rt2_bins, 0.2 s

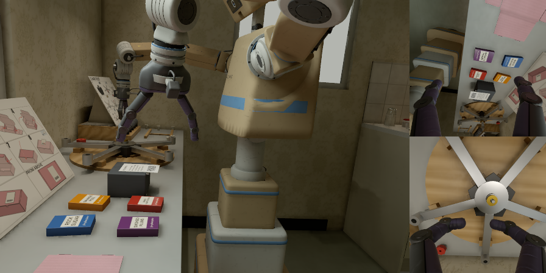R 519 -326 939, 0 0 -100, 0 100 0, 38, tips 0 -27 130, 0 27 130. L 290 392 1018, 9 -30 -95, 96 28 0, 126, tips 0 75 146, 0 -74 147. Base. Camera 242 935 1125, -8 -98 -19, -100 7 6

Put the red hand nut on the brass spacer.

0 129 128 128 128 128 128 179 128 128 128 128 128 128 128 128 128 128 128 128 0 128 128 128 128 128 128 144 94 128
